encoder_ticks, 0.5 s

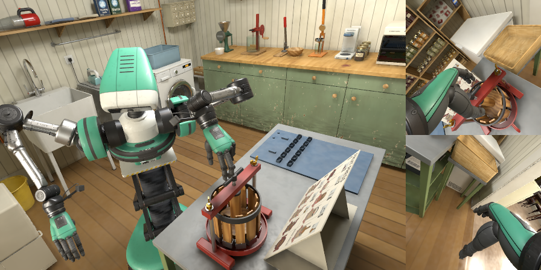R joints 32 127 -52 141 -129 12 -129, 367 -346 33, 0 0 -100, 97 26 0, 96, tips 15 -12 123, 21 105 125, 4 106 125, -12 107 122, -28 104 102. L joints 143 52 -100 107 85 -87 64, 544 186 317, 0 0 -100, -98 -18 0, 75, tips 15 -2 125, 24 -92 125, 7 -92 126, -10 -40 66, -22 -39 59. Torso joints 156. Base. Camera 1122 -40 808, -82 27 -50, 36 93 -10
2410,3492,1455,3657,581,2181,579,96,15,-12,123,21,105,125,4,106,125,-12,107,122,-28,104,102,3675,2636,906,3267,3018,1064,2780,75,15,-2,125,24,-92,125,7,-92,126,-10,-40,66,-22,-39,59,156,0,0,2048

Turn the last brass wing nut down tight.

2410,3489,1454,3656,579,2183,579,96,15,-12,123,21,105,125,4,106,125,-13,107,122,-28,104,102,3732,2991,954,3457,3073,1001,2546,96,15,12,124,24,-106,124,7,-107,126,-10,-40,67,-22,-39,59,156,0,0,2048
